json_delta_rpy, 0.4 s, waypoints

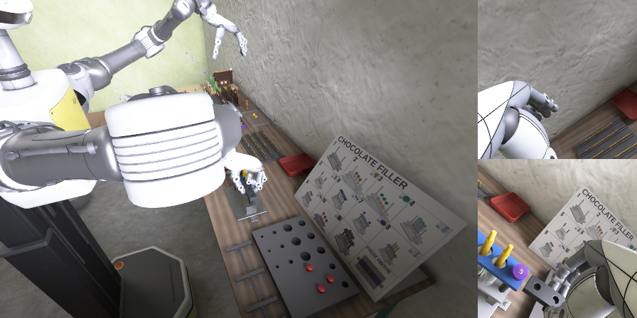R 552 -209 193, 0 -9 -100, 100 0 0, 18, tips 16 33 134, 26 68 135, 7 67 135, -11 47 60. L 656 250 472, 0 0 -100, -100 0 0, 104, tips 9 10 133, 25 -112 135, 6 -113 135, -11 -113 131. Base. Camera 371 -698 697, 24 76 -60, 94 -33 -4

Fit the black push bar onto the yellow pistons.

{"right": {"position": {"x": 20.0, "y": 91.6, "z": 29.1}, "rotation": {"roll": -0.2, "pitch": -0.1, "yaw": 0.2}, "grip": 0.03, "thumb": {"thumb_x": 2.6, "thumb_y": 26.3, "thumb_z": -10.1}, "index": {"index_x": -2.2, "index_y": -13.7, "index_z": -5.2}, "middle": {"middle_x": -0.7, "middle_y": -13.7, "middle_z": -6.1}, "ring": {"ring_x": 0.0, "ring_y": -0.6, "ring_z": -0.1}}, "left": {"position": {"x": -0.2, "y": 0.3, "z": 0.1}, "rotation": {"roll": -0.1, "pitch": -0.1, "yaw": 0.0}}, "base": {"forward": 0.0, "left": 0.1, "turn_left": 0.1}}
